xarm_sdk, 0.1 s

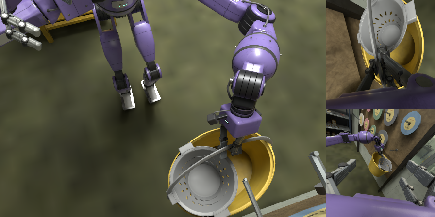R 398 -197 1379, 62 72 -32, 78 -61 13, 128. L 778 165 1075, 48 -17 -86, -88 -7 -47, 0. Camera 874 -90 1872, -35 12 -93, 31 95 0
right.set_servo_cartesian([397.7, -197.1, 1379.0, 157.6, -69.7, 73.1])
right.set_gripper_position(850)
left.set_servo_cartesian([778.2, 165.4, 1074.8, -151.2, -10.7, -91.3])
left.set_gripper_position(0)

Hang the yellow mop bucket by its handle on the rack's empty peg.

right.set_servo_cartesian([396.7, -197.1, 1379.4, 157.5, -69.7, 73.2])
left.set_servo_cartesian([791.7, 177.6, 1123.8, -147.9, -10.1, -93.9])
